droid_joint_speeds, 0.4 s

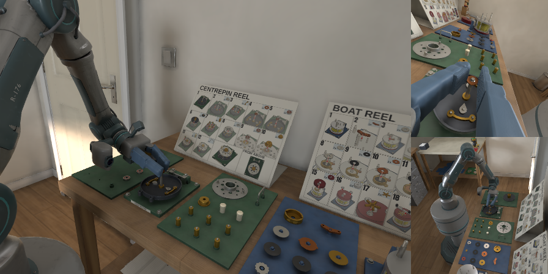R joints 29 33 123 -61 86 -24, 224 -356 87, -79 -55 -27, -58 81 4, 18. Torso joints 75. Base. Camera -368 -244 431, 86 -35 -37, -35 -93 7

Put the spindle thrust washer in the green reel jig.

[0.00, 0.05, 0.00, -0.01, -0.02, 0.04, 0.82, 0.000, 0.000, 0.000, 0.000]
